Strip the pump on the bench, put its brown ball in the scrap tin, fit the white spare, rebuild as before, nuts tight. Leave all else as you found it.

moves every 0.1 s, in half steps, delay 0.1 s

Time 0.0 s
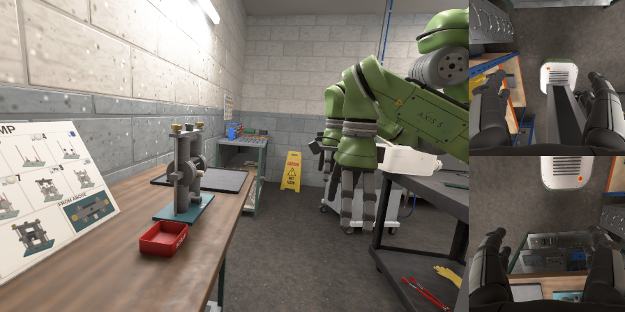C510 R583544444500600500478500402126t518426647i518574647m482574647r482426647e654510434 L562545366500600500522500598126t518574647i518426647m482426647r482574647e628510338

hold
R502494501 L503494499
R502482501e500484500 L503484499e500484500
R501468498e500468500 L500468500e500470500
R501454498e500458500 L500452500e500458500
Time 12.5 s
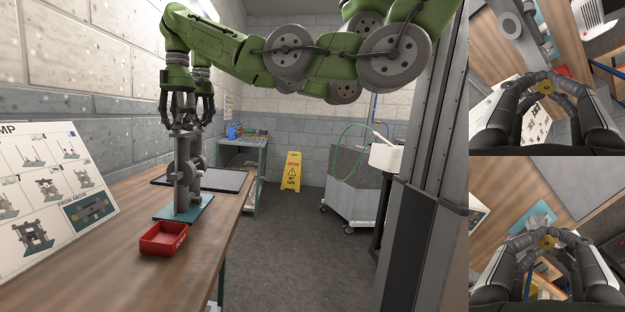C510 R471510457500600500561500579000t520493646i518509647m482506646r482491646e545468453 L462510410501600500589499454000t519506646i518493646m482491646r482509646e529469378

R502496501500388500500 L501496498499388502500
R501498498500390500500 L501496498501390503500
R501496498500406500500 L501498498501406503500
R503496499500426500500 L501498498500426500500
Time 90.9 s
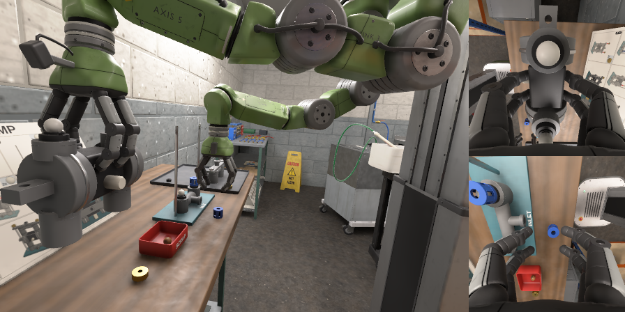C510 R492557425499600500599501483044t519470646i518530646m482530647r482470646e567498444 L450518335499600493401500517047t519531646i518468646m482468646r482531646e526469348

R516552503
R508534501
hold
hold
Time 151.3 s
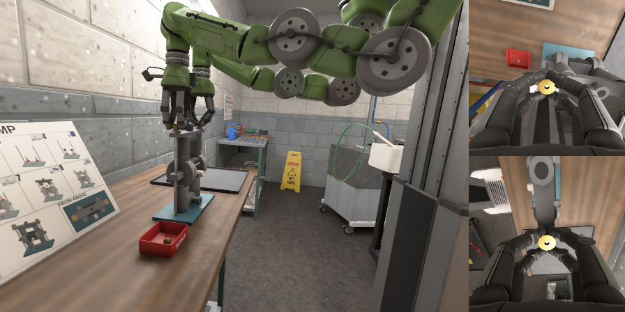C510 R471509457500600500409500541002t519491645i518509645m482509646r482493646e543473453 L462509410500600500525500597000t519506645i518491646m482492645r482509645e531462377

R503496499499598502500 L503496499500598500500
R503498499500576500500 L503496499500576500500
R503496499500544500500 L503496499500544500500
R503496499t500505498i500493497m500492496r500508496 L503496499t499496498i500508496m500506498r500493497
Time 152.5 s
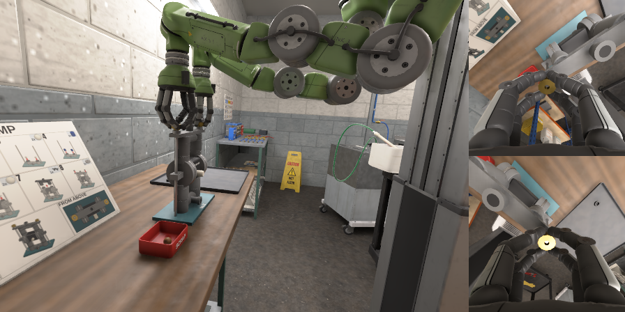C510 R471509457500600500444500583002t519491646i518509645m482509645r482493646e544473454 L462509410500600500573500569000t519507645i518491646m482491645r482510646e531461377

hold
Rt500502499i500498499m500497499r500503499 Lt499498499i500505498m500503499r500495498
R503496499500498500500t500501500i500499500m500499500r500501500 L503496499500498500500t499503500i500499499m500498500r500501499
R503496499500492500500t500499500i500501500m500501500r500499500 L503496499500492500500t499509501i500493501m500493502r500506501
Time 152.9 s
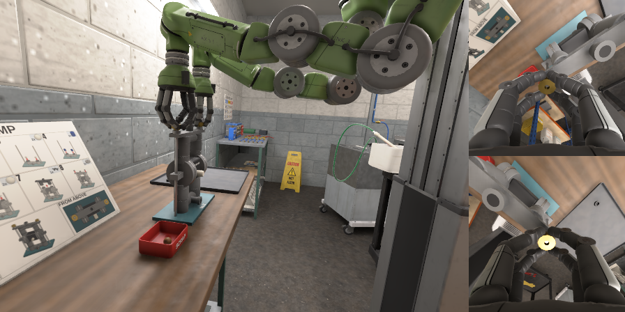C510 R471509457500600500444500583003t519490646i518510645m482509646r482492646e544473454 L462509410500600500572500569000t519507646i518491646m482491645r482510646e531461377

R503496499500482500500t500498500i500502500m500502500r500498500 L503498499502482501500t500510501i500491501m500491501r500508501
R503496499500458500500t500497500i500502500m500502500 L503498499502456501500t500509501i500491501m500491501r500508501
R503496499499432502500t500497500i500503500m500503500r500498500 L505500498500430500500i500495500
R503498499499408502500t499493500i500506500m500506500r500492499 L503500497500408500500t500501500i500498500m500498500r500501500
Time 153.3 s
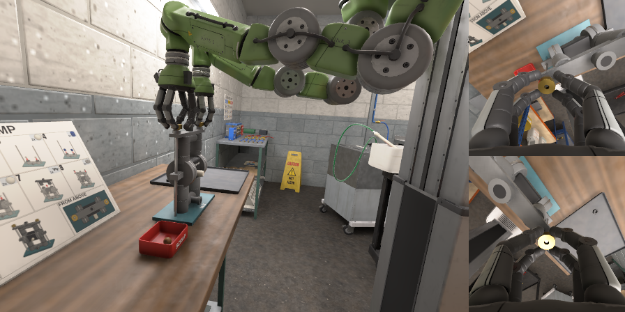C510 R471509457500600500428500569009t519488646i518512646m482511646r482489647e544472454 L462509410500600500555500583020t518518647i518482646m482482646r482518647e531462377

R503500499500392500500i500506500m500507500r500492499 L503500499500394500500m500501500
R503500499500386500500m500505501r500493500 L503498499500386500500m500501500
R503498499500386500500t500499501i500502501r500497501 L503498499500386500500
R503498499502386501500r500500501 L503500499500384500500
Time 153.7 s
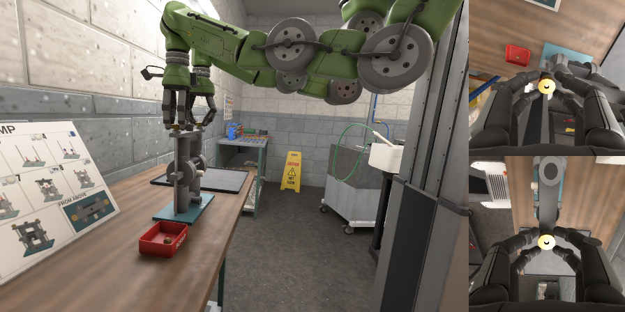C510 R470509457500600499400500499021t518481646i518518646m482518646r482481646e545468454 L462509410500600500482500598022t518519647i518481646m482481646r482519647e530466378

R503498497502384501500 L503498499500384500500
R503498497500386500500 L503498499500386500500
R503498499500386500500e497488501 L503498497500386500500
R502498501500384500500 L503498499500386500500
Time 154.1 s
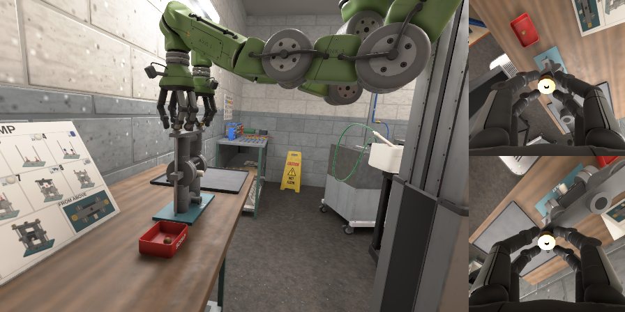C510 R471509457500600500433500426021t518482647i518519647m482518647r482481647e546464453 L462509410500600500415500553022t518519647i518481646m482481646r482519647e529471378

R503498499500384500500 L503498499500386500500
R503496499500384500500 L503498499500384500500
R505500498500386500500 L503500497500384500500
R504498500500386500500 L503498499500386500500
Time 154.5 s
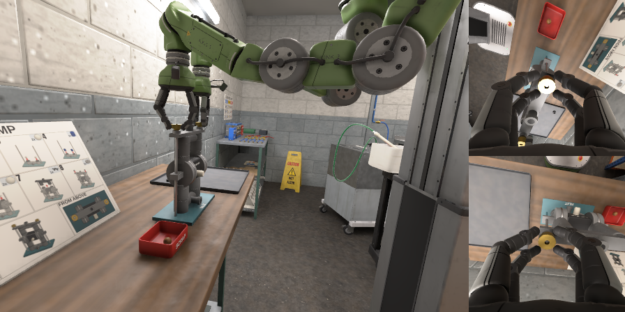C510 R471509457500600500519500402021t518482647i518519647m482518647r482481647e547460453 L462509410500600500407500464022t518519647i518481646m482481646r482518647e528475379

R503498499500384500500e489526500 L503496499500386500500e503468497
R503498499502386501500 L503498499500386500500
R503500497499386502500 L503500499502384501500
R503498499500384500500 L503500499502384501500
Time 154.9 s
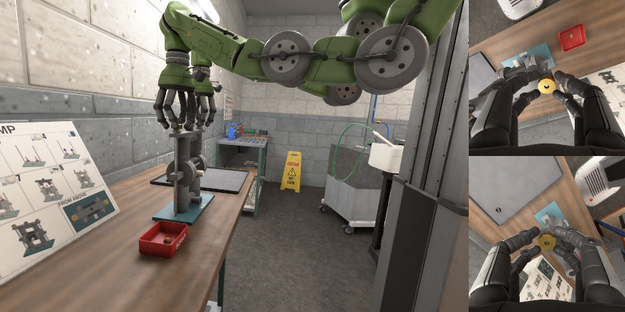C510 R471509457500600500579500439021t518482647i518519647m482518647r482481647e546463453 L462509410500600499454499411022t518519647i518481646m482481646r482518647e529471379

R503498499500384500500 L503498499500384500500
R503498499500386500500e491522500 L503498499500386500500e501476498
R503498499499386502500e489536500 L503498499500386500500
R503500497499386502500 L503498499502384501500
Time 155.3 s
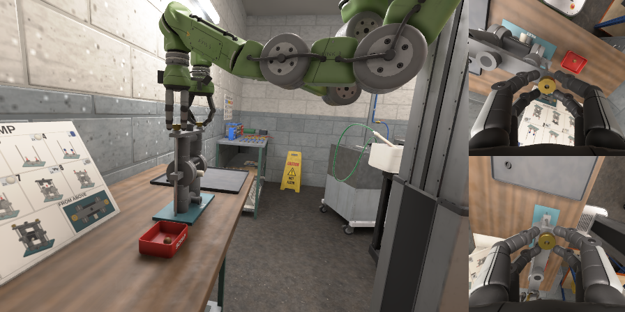C510 R470509457500600500599500517021t518482647i518519647m482518647r482481647e546462453 L462509410500600499533499406022t518519647i518481646m482481646r482518647e528473379

R503500497500384500500 L503498497502384501500
R503496499502384501500 L503496497502386501500
R503498499500384500500e493512501 L503498499500386500500e503474497
R503498499500386500500 L503498499500386500500
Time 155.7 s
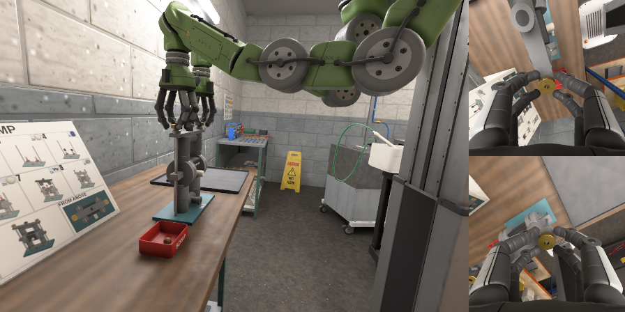C510 R471509457500600500545500589021t518482647i518519647m482518647r482481647e546462453 L462509410500600500596500471022t518519647i518481646m482481646r482518647e528473379

R503498499500388500500e493512501 L503498499500388500500e500486500
R504500500500404500500 L504502500500402500500
R503498499499424502500 L503498499500424500500
R503500499500456500500 L503498499501456503500
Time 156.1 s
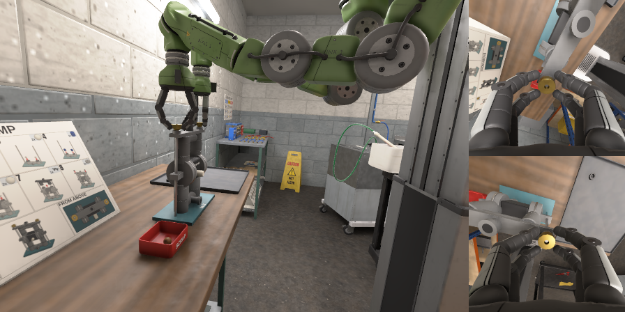C510 R471509457500600500483500599021t518482647i518519647m482518647r482481647e546463453 L462509410500600500594500534022t518519647i518481646m482481646r482518647e528471379

R503498499500484500500
L503498497500498500500
L503498499
L503498499
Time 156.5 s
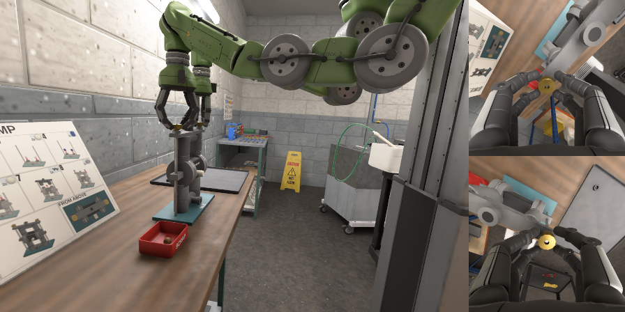C510 R471509457500600500470500595021t518482647i518519647m482518647r482481647e547462453 L462509410500600500589500546022t518519647i518481646m482481646r482518647e528473379

hold
hold
hold
R503500499
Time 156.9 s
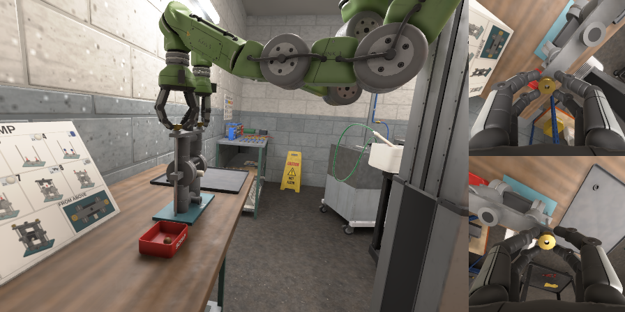C510 R471509457500600500471500596021t518482647i518519647m482518647r482481647e547462453 L462509410500600500589500545022t518519647i518481646m482481646r482518647e528473379

hold
hold
hold
R503498499500502500500t500506500i500494500m500495500r500505500 L503498499500502500500t500495500i500504500m500504500r500495500
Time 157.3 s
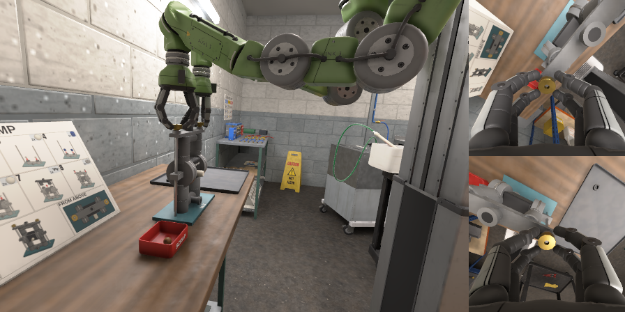C510 R471509457500600500471500596021t518482647i518519647m482518647r482481647e547463453 L462509410500600500589500545022t518519647i518481646m482481646r482518647e528473379

R503498499500504500500 L503498499500504500500
R503498499500510500500t500506500i500494500m500495500r500506500 L503498499500510500500t500495500i500505500m500505500r500495500
R503498499500518500500t500505500i500495500m500495500r500506500 L503498499500518500500t500495500i500505500m500505500r500495500
R503498499502538501500t500504499i500496499m500496499r500504499 L503498497500538500500t500496500i500505500m500505500r500495500
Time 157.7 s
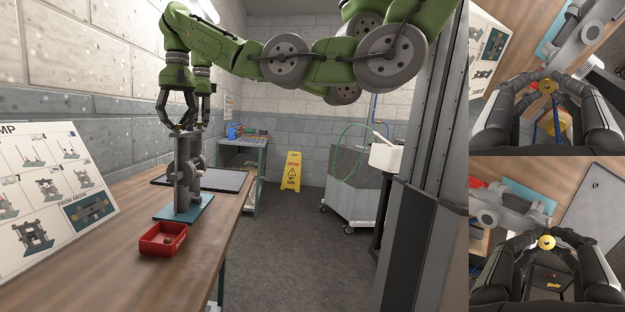C510 R471509457500600500476500597009t518488647i518513647m482513647r482487647e546463453 L462509410500600500591500541012t518513647i518485646m482486646r482514647e528473379

R502500501502560501500t500507497i500490496m500491496r500509496 L503500497500560500500t500499500i500501500m500501500r500498500
R503500499500586500500i500492496 L503500499500586500500t500496498i500505498m500505498r500494497
R503498499500604500500t500506497i500493497m500493497 L503498499500604500500t500494497i500510496m500510496r500489495
R503498499500612500500t500507497i500492497m500492497r500508497 L503498499500612500500t500492497i500512495m500512495r500487494
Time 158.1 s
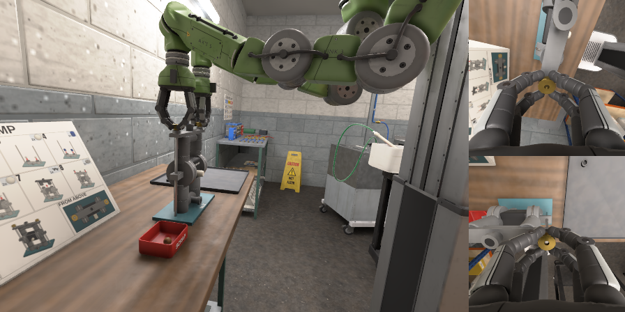C510 R471510457500600500524500597002t519490646i518509646m482510645r482491645e546465453 L462509410500600500600500493004t519509646i518489646m482490646r482511646e529471379

R503498499500616500500t500507497i500491496m500491497r500509496 L503498499500616500500
R503496499500616500500t500508497i500489496m500490496r500510496 L503496499500616500500
R503496499502616501500m500490496 L503496499500616500500
R503498499502616501500m500489496r500510496 L503496499500616500500t499495497
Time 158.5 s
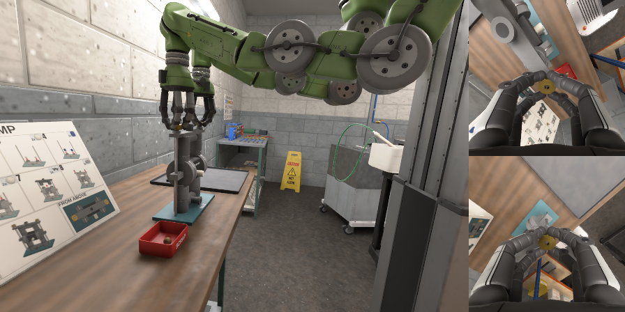C510 R471510457500600500592500539000t519492646i518508646m482509645r482492645e544471454 L462509410500600500554500416000t519507645i518491645m482492645r482509646e530466378

R503498499500616500500t499507497i500489495r500511496 L503496499502616501500
R503498499500616500500 L503498499502616501500
R503498499500616500500t499505497i500491496m500491496r500508496 L503496499500616500500e498488499
R503498499500616500500t499504498i500493497m500493497r500507497 L503496499499616502500
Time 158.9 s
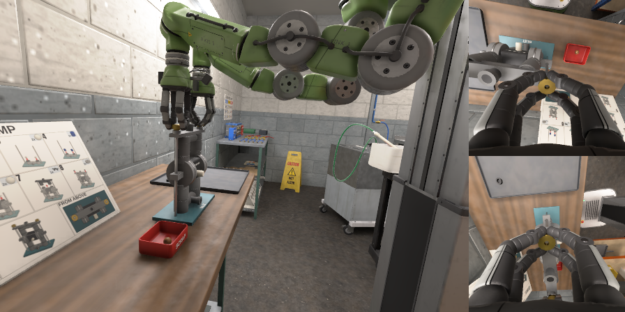C510 R471510457500600500594500467000t519493646i518508646m482509646r482492646e543474454 L462510410500600500484500401000t519507645i518491645m482492645r482509646e531463377

R502498501500616500500t499503499i500494498m500494498r500505498 L503496499500616500500e497498503
R503498499500616500500t499504498i500494497m500493497r500506497 L503496499500618500500
R503498499500616500500i500493497m500492497 L503496499500616500500e495500502
R503498499500616500500m500493497 L503496499499616502500
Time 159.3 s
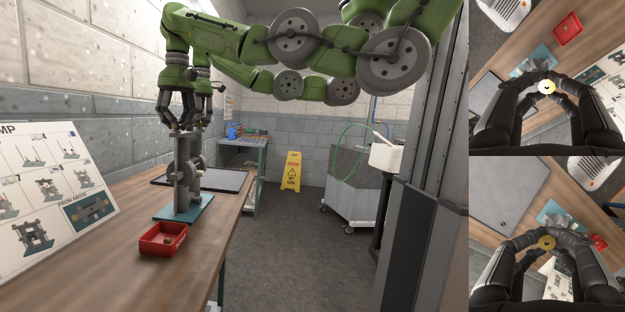C510 R471510457500600500539500408000t519492646i518508646m482510646r482492646e543475454 L462510410500600500416500446001t519507645i518491645m482492645r482509646e531462377

R502498501500616500500 L503496499499616502500
R502498501500616500500t499506498i500491496m500490496r500509497 L503496499500616500500
R502498501500616500500t499507497i500489495m500489495r500510496e504470500 L503496499500616500500e492508503
R502498501500616500500 L503496499500616500500e492522503
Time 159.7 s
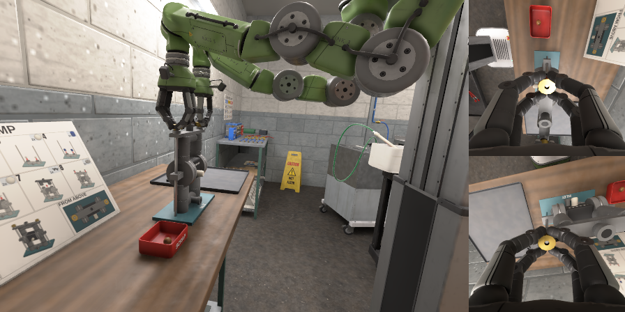C510 R471510457500600500458500409000t519492646i518508646m482509646r482492646e543475454 L462510410500600500403500526001t519507645i518491645m482492645r482509646e531460377

R503498499500616500500i500490496m500490496r500509496e497496501 L503498499499616502500e495514502
R502498501500618500500t499505498i500492497m500492497r500508497e493502501 L503496499500618500500e497500501
R502498501500616500500i500493497r500507497e495494502 L503496499500616500500e496496500
R504498500502616501500t499504498m500493497r500506497e497496501 L503496499500616500500e496498500
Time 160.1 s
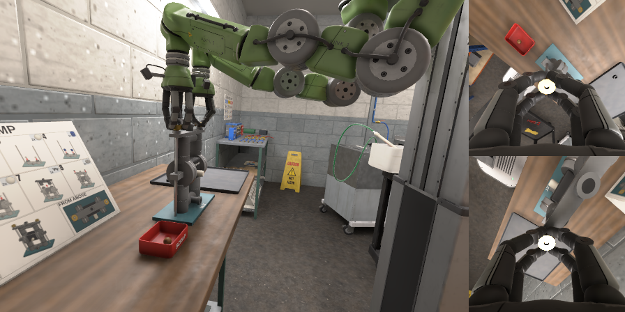C510 R470510457500600500405500470000t519492646i518507646m482509646r482492646e543472454 L462510410500600500454500589000t519507645i518491645m482492645r482509646e531463378

R504498500502616501500t499504499i500495498m500494498r500505498 L503496499500616500500
R503498499499618502500t499503499i500496498m500495498r500504498e494508499 L503496499500618500500e496498500
R502498501499614502500e501490503 L503496499502614501500e496506500
R504498500500598500500t499502499i500497499m500496499r500503499 L503496499502598501500
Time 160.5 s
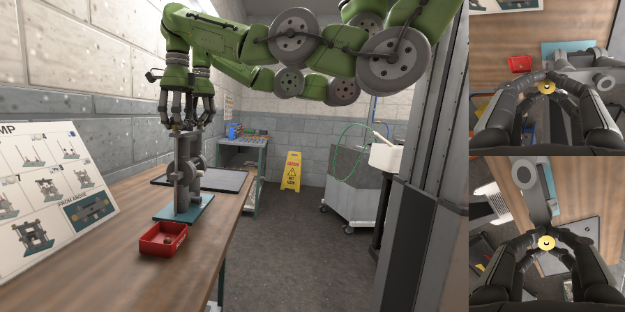C510 R470510457500600500419500559000t519492646i518508646m482509646r482491646e544472454 L462510410500600500544500590000t519507645i518491645m482492645r482509646e531463378

R504498500500576500500i500498499m500497499 L503496499500576500500
R503498499500544500500r500502499 L503496499500544500500
R503498499500516500500m500497499 L503496499500516500500t499496498i500508496m500506497r500491496
Lt499497499i500506497m500505498r500493497
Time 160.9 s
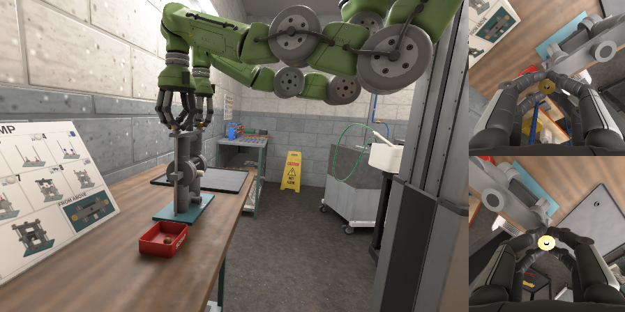C510 R470510457500600500445500583001t519491646i518508646m482510646r482490646e543473454 L462510410500600500573500569001t519507645i518491645m482492645r482509646e531461377

Ri500497499m500496499r500504499
Ri500496499 Lm500505498
hold
Rt499502499i500497499m500497499r500503499 Lt500498499i500504498m500504498r500494498
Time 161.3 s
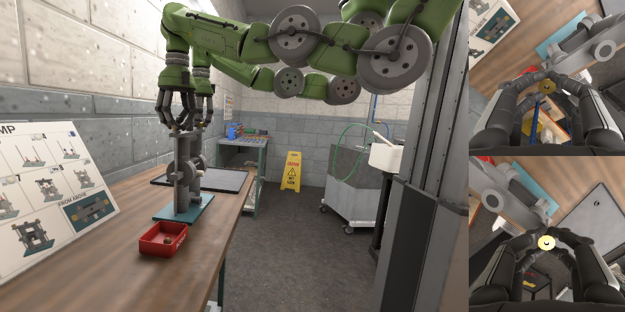C510 R470510457500600500445500583001t519491646i518508646m482510646r482491646e543473454 L462510410500600500573500569001t519508645i518491645m482491645r482509646e531461377

Rt499497499i500503499m500502499r500498499 L503496499500498500500t500503500i500499500m500498500r500500499
R503498499500494500500t500492500i500508500m500507500r500493500 L503496499500494500500t500508501i500493501m500492501r500507501
R503498499499488502500t500491500i500510500m500508500r500491500 L503498499500488500500t499510501i500491501m500491501r500509501
R503498499499470502500t500492501i500509501m500508501r500491501 L503498499500470500500t499508501i500492501m500491501r500509501
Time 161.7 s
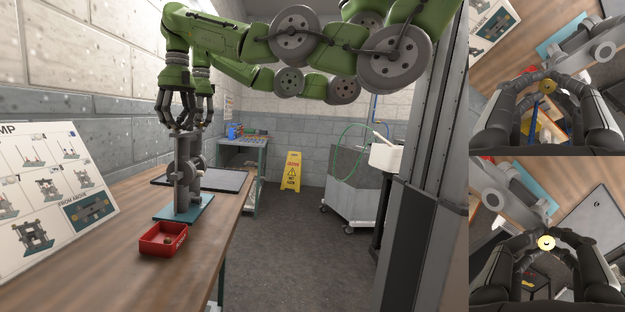C510 R470510457500600500442500582011t519486646i518513646m482513646r482487646e543473454 L462509410500600500571500571011t519513646i518487646m482487646r482513646e531461377

R504498500500444500500t500497501i500505501m500504501 L503500499500444500500r500505500
R503498499500418500500i500501500r500499500 L503500499500418500500t500501500i500499500m500499500r500501500
R503498499500400500500 L503500499500400500500
R503498499502388501500r500501500 L503498497500388500500
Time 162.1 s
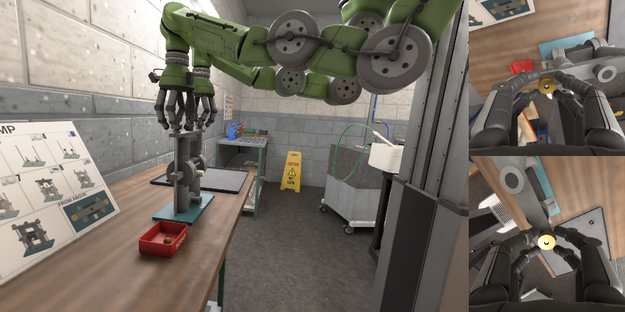C510 R470510457500600500412500548021t519481647i518519647m482519647r482481646e544471454 L462509410500600500533500595022t518519647i518481647m482481647r482519647e531463378

R503498499502386501500 L503498497500386500500
R503500497500386500500 L505500498500386500500
R503498499500386500500 L503500499500386500500
R503498499500386500500 L503500499500386500500
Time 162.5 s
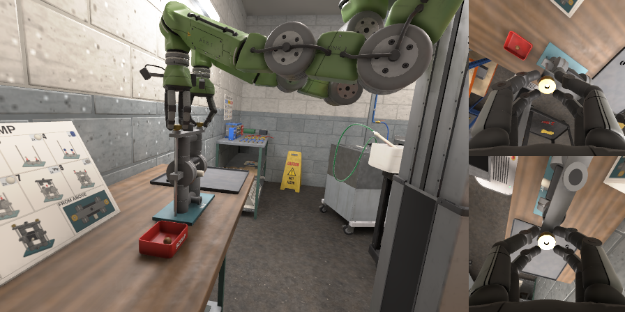C510 R471510457500600500405500469021t519481647i518518646m482519647r482482646e545467453 L462509410500600500453500588022t518519647i518481647m482481646r482519647e530468378

R503498499500384500500 L503498499500384500500
R503498499500384500500e497488501 L503498499500384500500
R503498499500384500500 L503498499500384500500
R503498499500386500500 L503498499500386500500
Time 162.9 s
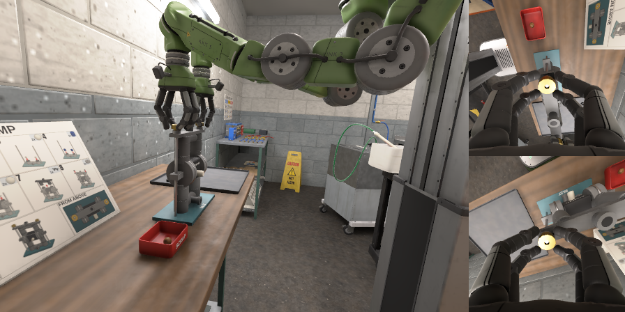C510 R471510457500600500468500405021t519481647i518518646m482519647r482482646e546464454 L462510410500600500401500515022t518519647i518481647m482481646r482519647e528474379

R503496499500384500500 L503496499500386500500
R504500500502384501500 L503500499500386500500
R503498499502386501500e491522500 L503498499500386500500e503470497
R503498497500386500500 L503498499500384500500
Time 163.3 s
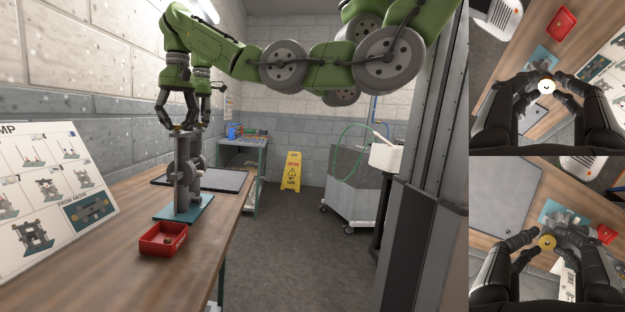C510 R470510457500600500539500408021t519481647i518518646m482519647r482482646e547460453 L462510410500600500416500446022t518519647i518481647m482481646r482519647e528475379

R503500497500386500500 L503498499500384500500
R503500499500384500500 L503500499500384500500
R503498499500384500500 L503498499502386501500
R503498499500384500500 L503498499502384501500
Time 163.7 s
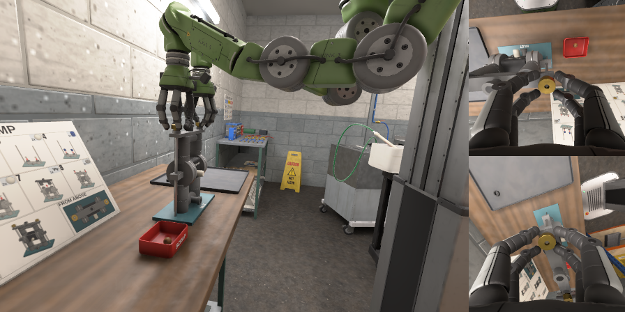C510 R471510457500600500597500477021t519481647i518518646m482519647r482482646e547460453 L462510410500600500494500400022t518519647i518481647m482481646r482519647e528475379

R503498499500386500500e491528500 L503498497500386500500e503472497
R503496499499386502500e488540501 L503498499500386500500
R504500500499386502500 L503498499502384501500
R504498500500384500500 L503498499502384501500
